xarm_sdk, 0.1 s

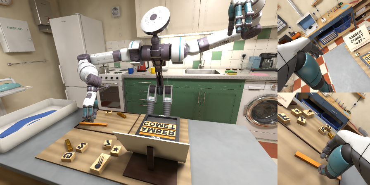R 688 -303 884, 5 1 -100, 99 16 5, 23, tips 22 36 153, 30 79 155, 6 80 154. L 535 450 1346, 0 0 -100, -100 0 0, 119, tips 21 14 152, 30 -130 154, 6 -130 154. Base. Camera 1287 231 1288, -90 -31 -32, -31 95 -5
right.set_servo_cartesian([688.2, -302.9, 884.3, 177.1, 0.0, 99.1])
right.set_gripper_position(162)
right.move_thumb(21.5, 36.4, 152.9)
right.move_index(30.0, 79.3, 154.7)
right.move_middle(5.8, 79.6, 154.4)
left.set_servo_cartesian([534.9, 450.5, 1346.3, 179.8, 0.1, -90.0])
left.set_gripper_position(850)
left.move_thumb(21.4, 13.5, 151.9)
left.move_index(29.9, -129.6, 153.6)
left.move_middle(5.7, -130.1, 154.5)
base.move(0.0, 0.0, 0.0)

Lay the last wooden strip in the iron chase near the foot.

right.set_servo_cartesian([689.4, -303.0, 876.3, 176.5, -0.3, 99.1])
right.set_gripper_position(156)
right.move_index(30.0, 78.9, 154.3)
right.move_middle(5.8, 78.5, 154.3)
left.set_servo_cartesian([534.8, 450.4, 1346.4, 179.8, 0.1, -90.0])
